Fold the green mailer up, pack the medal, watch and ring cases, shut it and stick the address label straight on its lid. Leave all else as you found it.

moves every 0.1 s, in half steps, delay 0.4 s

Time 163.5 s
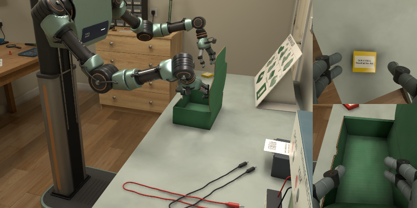C525 R536626542527570566595490472060t500461645i512538647m488538647e448605530 L571636683525594477432500427073t500546645i512456646m488455646e479596710

L496506499t500495500i500504500m500504500
Lt500501500i500499500m500501501
Lt500496500i500504500m500504500
Lt500489500i500512500m500512500
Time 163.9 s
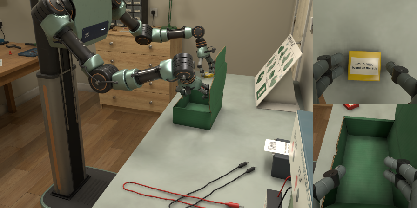C525 R537626542527570566595490472060t500461645i512538647m488538647e448605530 L571650682525594477432500427065t500541646i512460647m488459646e477600707

Lt500488500
Lt500495500i500506500m500512501
Lt500498499i500502499m500499500
Lt500493498i500506499m500501500
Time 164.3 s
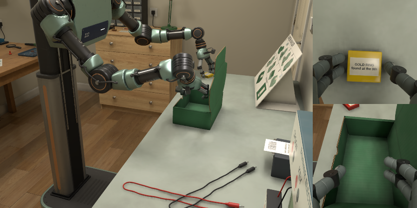C525 R536626542527570566595490472060t500461645i512538647m488538647e448605530 L571650682526594477432501427063t500539646i512461647m488459646e477600707

Lt500487497i500510498m500505499
Lt500485497i500513498m500509499
hold
Lt500487497i500514497m500510499
